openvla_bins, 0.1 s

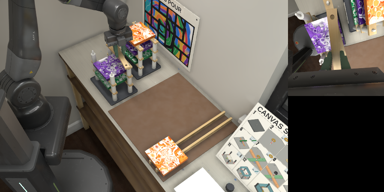R -107 -190 1274, 0 63 78, 92 -31 25, 21. Base. Camera 1919, 0 -63 -78

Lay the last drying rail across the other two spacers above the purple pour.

116 130 128 128 120 119 0 128 128 128
